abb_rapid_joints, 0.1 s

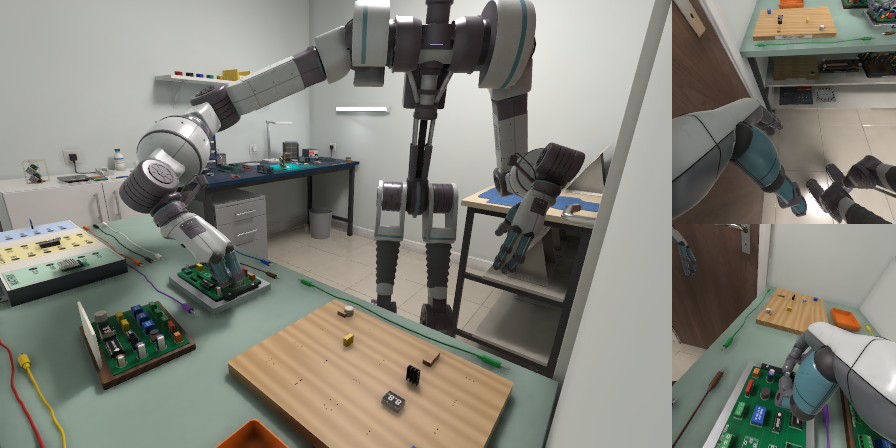R joints 26 66 -39 84 113 -59 -54, 521 -452 37, -24 23 -94, 65 76 2, 0, tips 25 44 132, 27 72 135, 9 56 78. L joints -22 19 5 138 38 -91 10, 256 187 50, -40 -26 -88, -91 25 34, 119, tips 21 14 152, 30 -130 154, 6 -130 154. Torso joints 570. Base. Camera 1132 -182 376, -95 -8 -31, -9 100 2
T_ROB_R: MoveAbsJ [26.5,66.2,-39.4,83.9,113.4,-58.6,-53.6], vmax, fine, tool0;
T_ROB_R: g_MoveTo 0.0;
T_ROB_R: Set_thumb [24.5,44.0,132.5];
T_ROB_R: Set_index [27.2,72.0,134.6];
T_ROB_R: Set_middle [8.6,55.9,78.2];
T_ROB_L: MoveAbsJ [-21.7,18.7,4.6,138.4,37.5,-91.2,9.7], vmax, fine, tool0;
T_ROB_L: g_MoveTo 119.0;
T_ROB_L: Set_thumb [21.4,13.6,151.9];
T_ROB_L: Set_index [29.9,-129.6,153.6];
T_ROB_L: Set_middle [5.8,-130.1,154.5];
Set_torso [569.9];
Set_base [0.0,0.0,0.0];

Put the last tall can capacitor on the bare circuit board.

T_ROB_R: MoveAbsJ [26.4,65.9,-39.4,83.4,113.6,-58.8,-54.1], vmax, fine, tool0;
T_ROB_R: Set_thumb [25.8,53.8,128.5];
T_ROB_R: Set_index [29.0,62.2,129.8];
T_ROB_R: Set_middle [8.6,55.9,78.1];
T_ROB_L: MoveAbsJ [-21.6,18.6,4.5,138.4,37.5,-91.2,9.7], vmax, fine, tool0;
T_ROB_L: Set_thumb [21.3,13.5,151.9];
T_ROB_L: Set_middle [5.7,-130.1,154.5];
